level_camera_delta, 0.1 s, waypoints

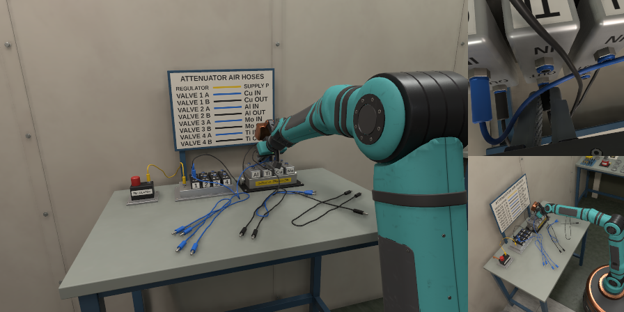R 102 272 1072, -32 58 75, -92 0 -39, 11. Camera 380, -1 24 97, 100 4 0

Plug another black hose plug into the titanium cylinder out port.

R499499501501500500513
